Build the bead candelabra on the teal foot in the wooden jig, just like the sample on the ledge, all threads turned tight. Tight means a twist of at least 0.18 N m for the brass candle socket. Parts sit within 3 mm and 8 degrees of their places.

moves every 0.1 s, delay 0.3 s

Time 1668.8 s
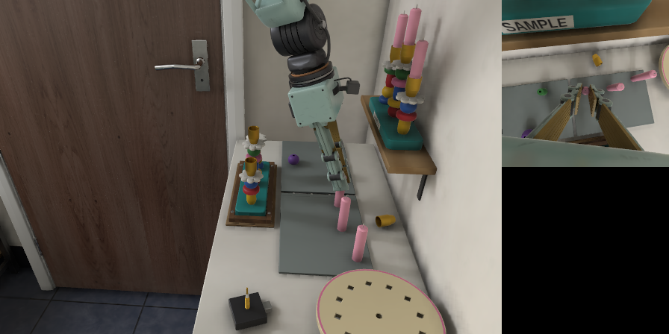C533 R549628436532594488466500406030e453464401

hold
hold
hold
hold
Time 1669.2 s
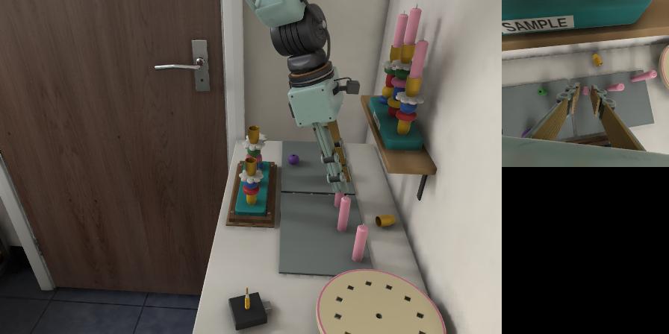C533 R549628436532594488466500406030e453464401

hold
R500483500
R500468500500500500506
R499466499
R500481500
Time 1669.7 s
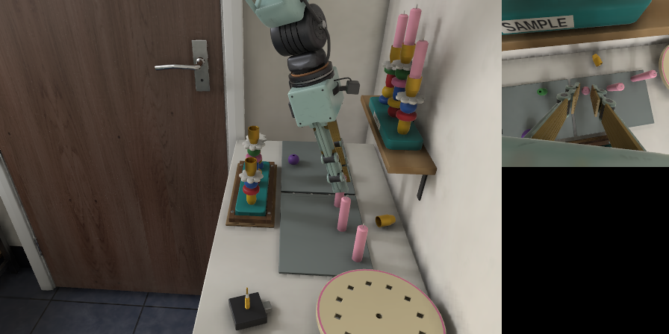C533 R549628436532594488466500406030e452463401

R500493500
hold
hold
hold
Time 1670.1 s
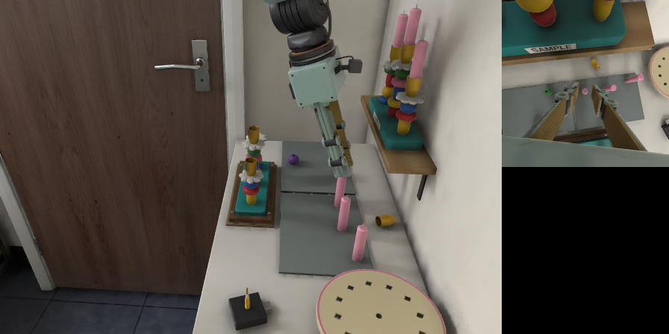C533 R549616436532594489466500406036e449456399

hold
hold
R500515500
R501530500
R501533500
